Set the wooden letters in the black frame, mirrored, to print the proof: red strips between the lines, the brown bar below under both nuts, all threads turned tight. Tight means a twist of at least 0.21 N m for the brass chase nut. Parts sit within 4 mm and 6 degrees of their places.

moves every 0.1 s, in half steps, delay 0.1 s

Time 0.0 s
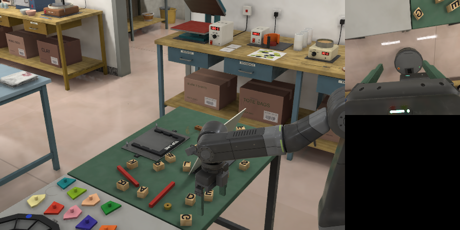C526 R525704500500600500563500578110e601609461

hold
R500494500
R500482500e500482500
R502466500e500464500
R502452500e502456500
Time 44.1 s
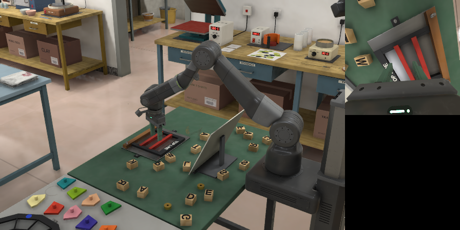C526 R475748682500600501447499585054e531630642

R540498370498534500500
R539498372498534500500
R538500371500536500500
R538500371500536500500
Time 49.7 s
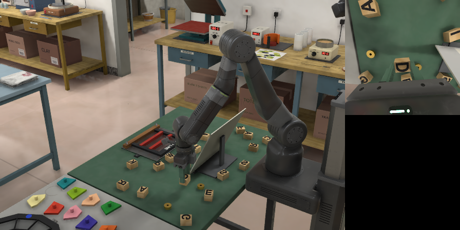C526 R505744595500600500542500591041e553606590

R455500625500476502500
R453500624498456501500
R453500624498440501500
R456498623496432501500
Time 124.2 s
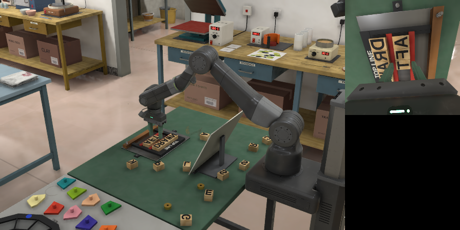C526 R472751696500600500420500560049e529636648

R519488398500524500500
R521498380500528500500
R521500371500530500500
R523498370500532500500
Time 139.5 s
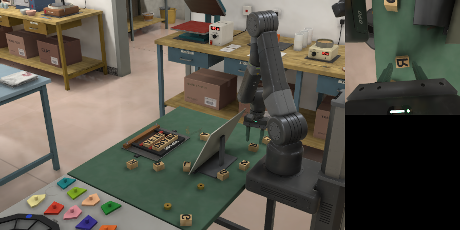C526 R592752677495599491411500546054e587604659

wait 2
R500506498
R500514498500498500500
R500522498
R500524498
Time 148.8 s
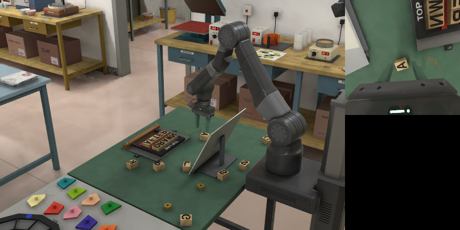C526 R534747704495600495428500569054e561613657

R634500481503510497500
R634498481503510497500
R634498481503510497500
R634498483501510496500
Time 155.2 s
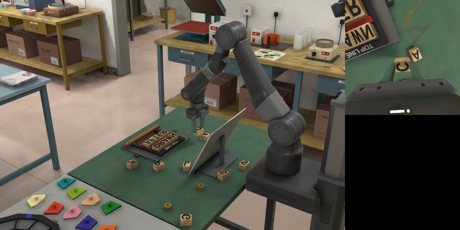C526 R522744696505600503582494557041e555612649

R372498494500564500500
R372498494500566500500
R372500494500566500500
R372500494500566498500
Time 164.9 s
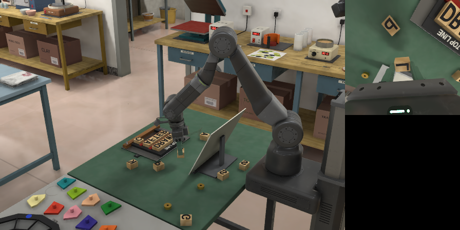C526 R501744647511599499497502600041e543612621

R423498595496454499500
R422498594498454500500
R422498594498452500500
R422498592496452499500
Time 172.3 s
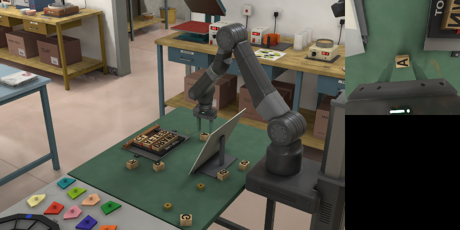C526 R534752706500600500413500550054e558617659

R500514498
R500522498
R500524498
R500518498
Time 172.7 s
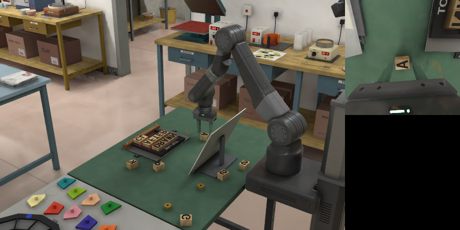C526 R534756706500600500413500550054e556618661

R500510498
R502504499
hold
hold
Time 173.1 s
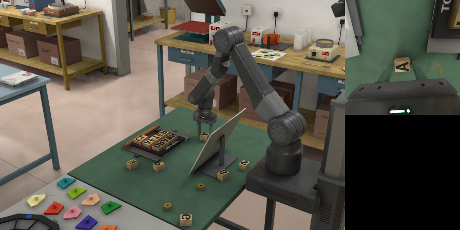C526 R534758706500600500413500550054e555620662

hold
R500498498500498500476
hold
R500500498500500500500
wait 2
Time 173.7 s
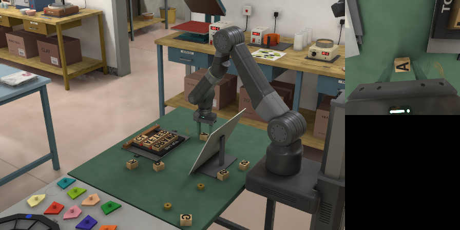C526 R534758706500600500413500549044e555620662

R500498498
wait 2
R500486498
R500470498
R497448497
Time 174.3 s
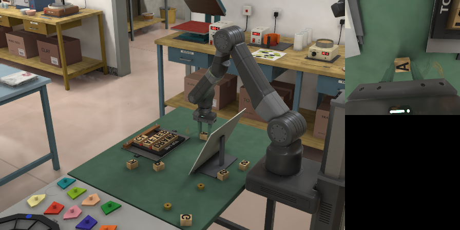C526 R534756706500600500413500549041e555620662

R486434499
R457446498499502498500
R428472499499504498500
R400490498497504495500
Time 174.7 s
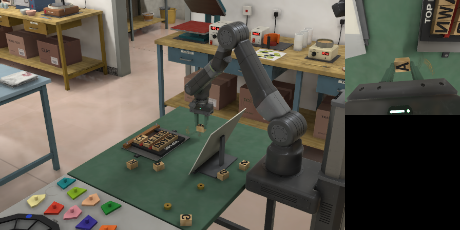C526 R528745706501600500413501550041e558614656

R383496498497504495500
R375498498499506498500
R375500498499506498500
R373498498497504497500
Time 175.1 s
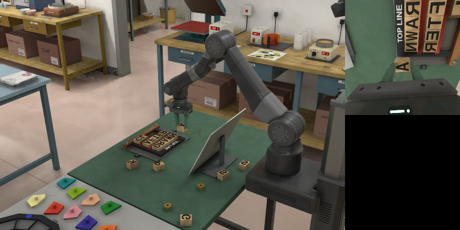C526 R502744706504600498416505553041e546622655

R373498498497504497500
R377498499497506497500
R383500498499506498500
R402500499499504498500
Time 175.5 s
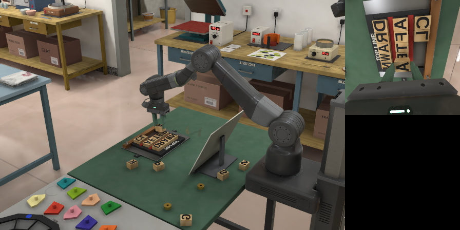C526 R475744706508600495418509556041e531638655

R426502499
R459504500500502502500
R484506500
hold
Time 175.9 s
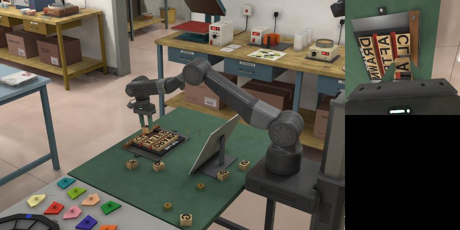C526 R461746706508599494419510558041e522652655

R500502500500500500500
hold
hold
hold
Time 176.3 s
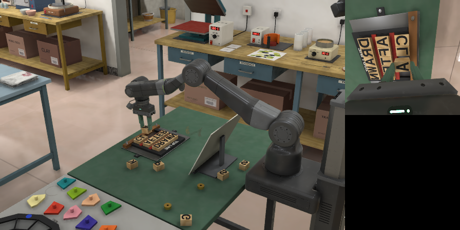C526 R460746706509599494419510558041e522653655

hold
hold
R504498499
hold
hold
R502498500
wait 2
R502506500
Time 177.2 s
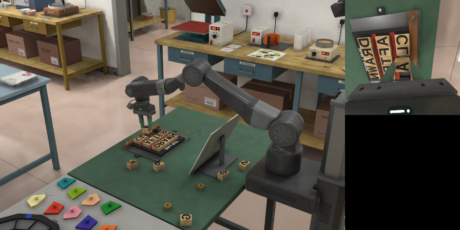C526 R461746706509599494419510558041e522653655

R502514500
R502518499
R500518498
R501516496
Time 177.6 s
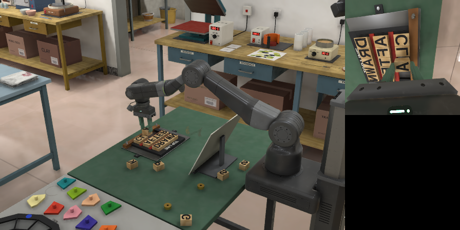C526 R461749706509599494419511558041e522654655

R499512498
R498506500
R498504501501500502500
R500506500503500505500
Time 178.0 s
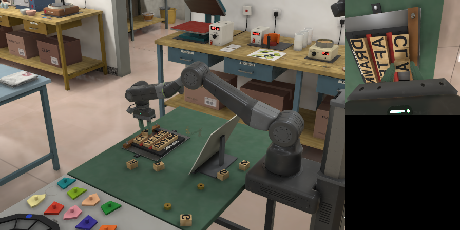C526 R460752706508599494419510558041e521656655

R502508499506500508500
R502510499508500510500
R502510499508500510500
R502510499504500507500
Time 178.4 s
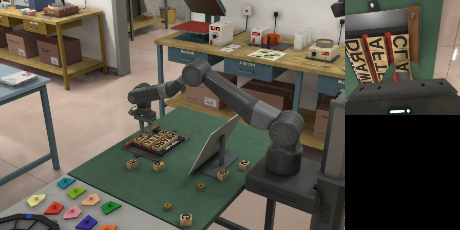C526 R460754706502600499419503558041e522653654

R502508499
hold
hold
R502500499500500500510
R502500499500500500508
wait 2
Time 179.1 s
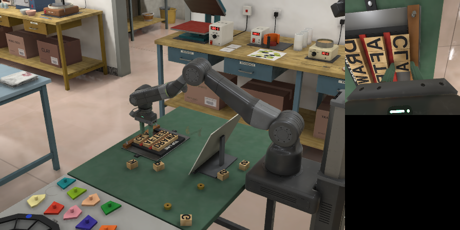C526 R460756706500600500419500558041e522652654

hold
hold
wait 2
R502492500
R502484500
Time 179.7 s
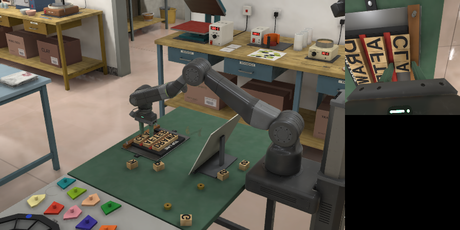C526 R460756706500600500419500558049e522652654

R502472499
R502464499
R502470499
R502482500
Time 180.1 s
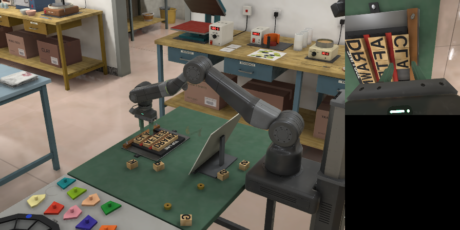C526 R460751706500600500419500558049e523649653

R502490500
hold
hold
hold
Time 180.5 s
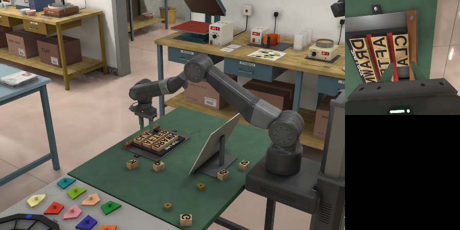C526 R460749706500600500419500558049e524648653

R500500498 B499497500
B497486500
B495471500
B493458500
B491448500
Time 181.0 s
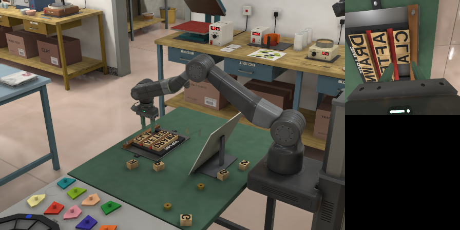C526 R464749709501600500419500558049e528648657

B490443500
B490442500
B490447500
B492455500
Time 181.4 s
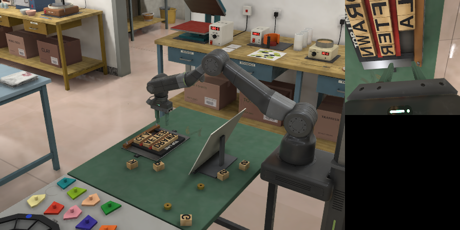C526 R482749727500600500419500558049e546648674

B494466500
B496480500
hold
R499498496502500500500
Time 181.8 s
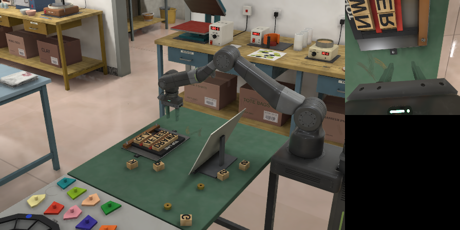C526 R494749738500600499419500558049e557648685

hold
hold
hold
hold
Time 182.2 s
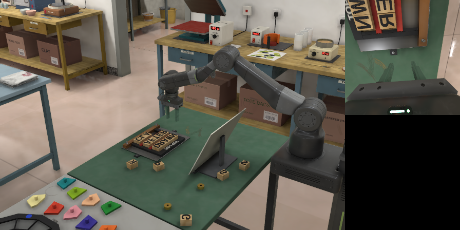C526 R493749738500600500419500558049e557648685

hold
R500492490500502500500
R500484475500506500505
R497486444500512502500
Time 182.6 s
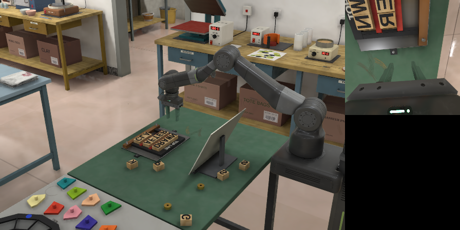C526 R493748737500600500419500559049e557647684

R495494412498518501500
R493498385498524501500
R492498372497528503500
R491498366497530503500
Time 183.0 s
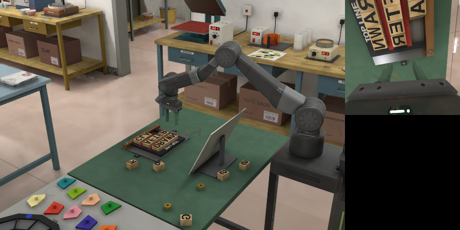C526 R492747720499600499428500569054e557639675

R490498364497530503500
R490498364497530503500
R491498366497530503500
R491500368497530503500
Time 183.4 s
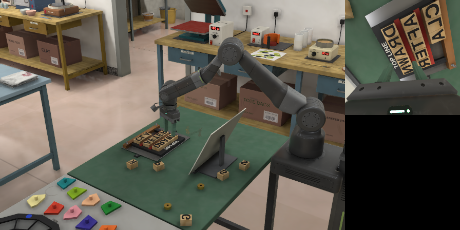C526 R489747690496600498445499583054e558631659

R491498368497530503500
R491498366497530503500
R491498366497530503500
R491498366497530503500
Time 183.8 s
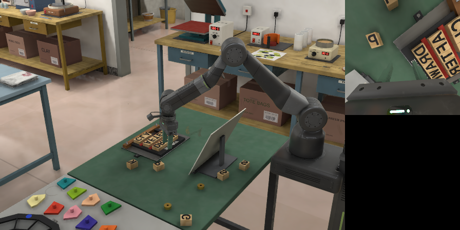C526 R487747661493600498465499594054e559628643

R493498369497530503500
R495498369499530504500
R501498369499530504500
R517498370499530504500
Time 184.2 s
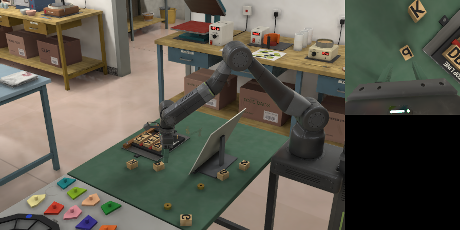C526 R485747632490600499487500599054e560627627

R539498376499530504500
R566496389499530504500
R587496404499532504500
R601498415499532504500
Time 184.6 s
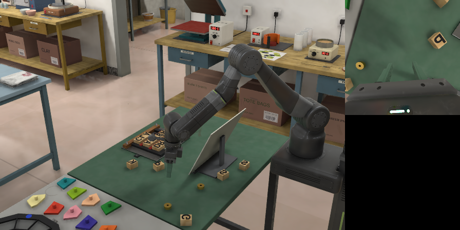C526 R492747605488599502510499599054e566624611

R608498421499530504500
R614498429499530504500
R619498441501530502500
R625500467501530502500
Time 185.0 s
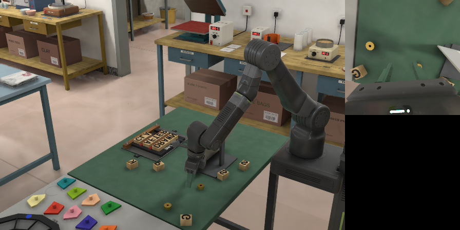C526 R515747588485599505533500595054e580617601

R626500498500530502500
R610498545500532502500
R586498587501532502500
R552500616501530502500
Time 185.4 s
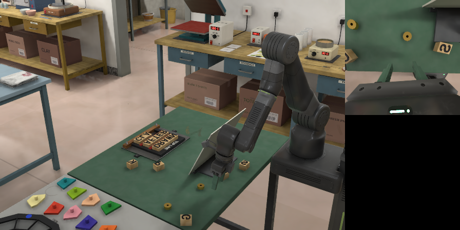C526 R541747587485598509553500585054e593609598

R527500626501528502500
R512504612502526500500
R507506588502520500500
R502514552502512500500
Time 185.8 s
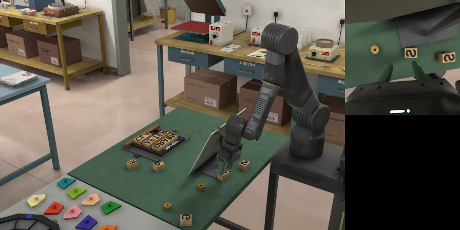C526 R549747612486598514570500572054e593605609

R502520525
R501518506
R501510502
hold
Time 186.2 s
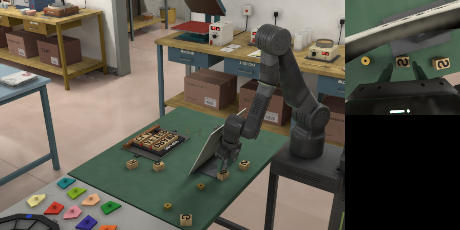C526 R549751619486598515573500568054e588607611

hold
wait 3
R500500502
hold
hold
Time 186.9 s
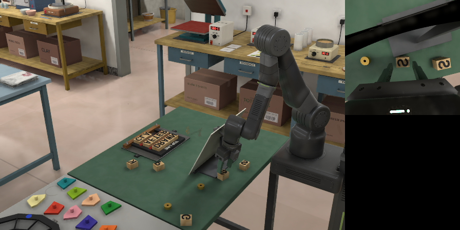C526 R549751619486598515573500568054e587608611

hold
R501506502
R503516503500502502500
R503524503
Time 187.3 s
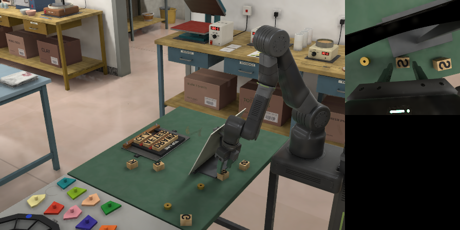C526 R549752619486598515574500568054e587608611

R502526500500500500500
R502518500
R502510500
R501504502
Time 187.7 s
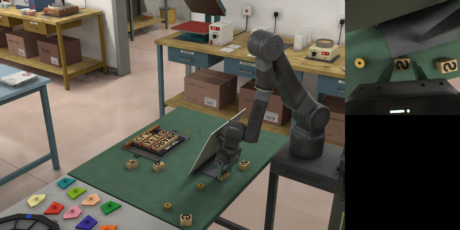C526 R549757619486598515574500567054e582612610

hold
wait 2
R502500500500500500476
hold
hold
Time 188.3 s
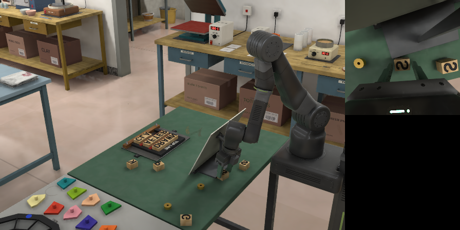C526 R549757619486598515574500567053e581612610

hold
hold
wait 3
R500486502
R500468500
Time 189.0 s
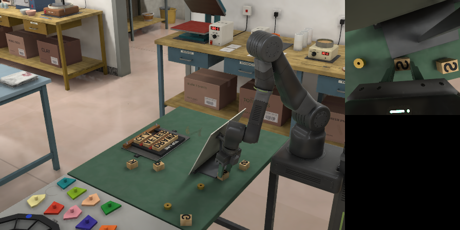C526 R549757619486598515574500567041e581612610

R501446496500498502500
R502434484500492502500
R501448455500480500500
R496472425500466500500
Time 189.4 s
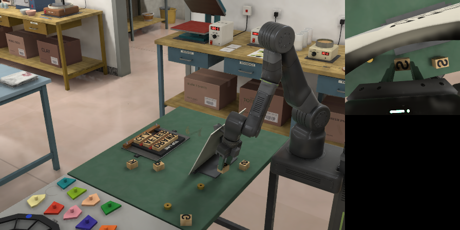C526 R549746616484598514571501571041e591605612

R488490396498454501500
R484498379498446501500
R471500376498444501500
R453500380496444501500
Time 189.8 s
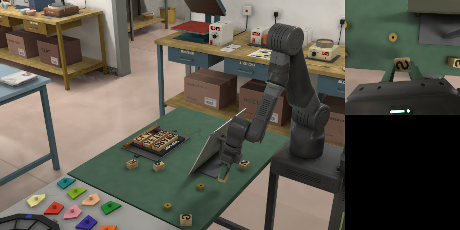C526 R546744593480598508541502591041e597605604

R431498393494444501500
R414498407496442501500
R396498427496442501500
R385498449496442499500
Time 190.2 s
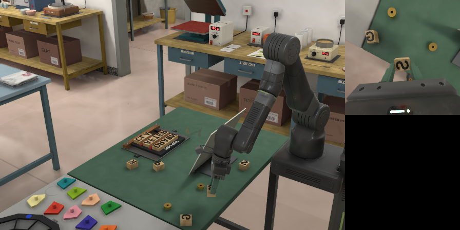C526 R530744570479598496500504600041e593611596

R380498485496442499500
R381498516496442501500
R386498546496442501500
R394498565498442500500
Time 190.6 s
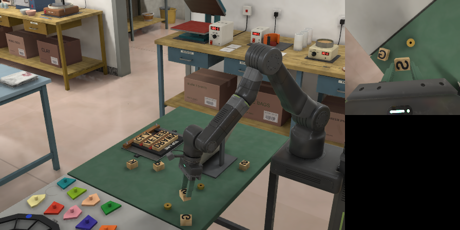C526 R504744568484598485459508591041e578620597

R399498576498444500500
R403498579498446500500
R407498584498456500500
R416498593500470500500
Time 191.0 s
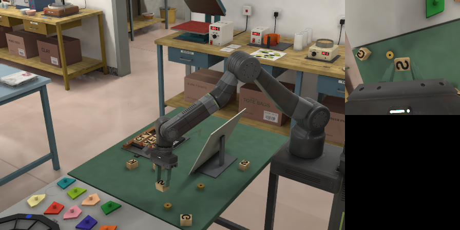C526 R481744585493597478426510567041e562631607

R427498604500484500500
R442496613
R458496622
R474498625
